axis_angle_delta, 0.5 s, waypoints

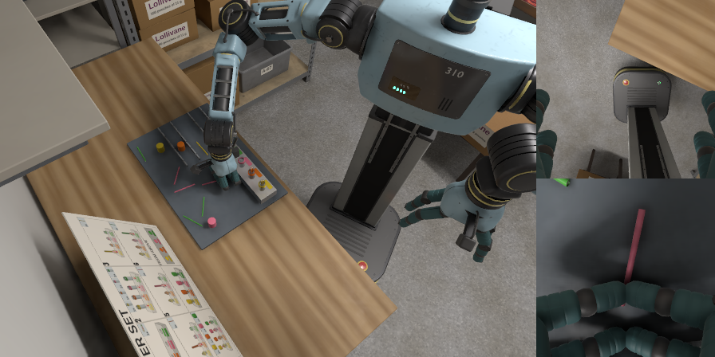R 352 -404 1, 0 0 -100, -50 -87 0, 0, tips 19 -6 109, 19 6 109, -19 6 109, -19 -7 109. L 434 127 371, 0 0 -100, 0 -100 0, 112, tips 19 66 131, 19 -66 131, -19 -66 131, -19 66 131. Base. Camera 830 -38 965, -48 -22 -85, -48 88 4

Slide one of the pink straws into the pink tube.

right position: 0.0 0.2 1.8; rotation: 0.03 0.06 -1.00 2.0; gripper: 0.0; thumb: 0.0 0.3 -0.2; index: 0.0 -0.5 -0.3; middle: 0.0 -0.4 -0.3; ring: 0.0 0.4 -0.3
left position: 0.0 -0.1 0.0
